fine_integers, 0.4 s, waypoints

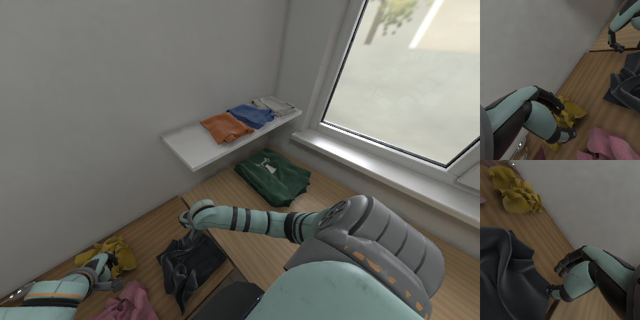R 422 -103 913, 1 1 -100, 96 28 1, 26, tips 13 20 104, 18 58 105, 3 59 106. L 398 130 988, 0 0 -100, -99 17 0, 36, tips 13 -15 105, 18 -64 105, 3 -64 105. Base. Head -40 40. Camera 65 -54 1532, 57 -49 -65, -64 -76 1
42203,-10291,91347,18868,25058,216,2566,1298,2016,10446,1768,5810,10516,331,5873,10564,39762,12990,98765,-20212,24050,-33,3616,1271,-1528,10473,1779,-6401,10519,334,-6408,10517,0,0,0,-7000,7000

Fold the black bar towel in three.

42991,-9952,86788,18769,25150,67,2587,1303,1956,10391,1770,5827,10520,332,5860,10594,39767,12993,98763,-20212,24051,-30,3701,1270,-1490,10475,1780,-6402,10517,337,-6410,10514,-8,0,0,-6982,7000
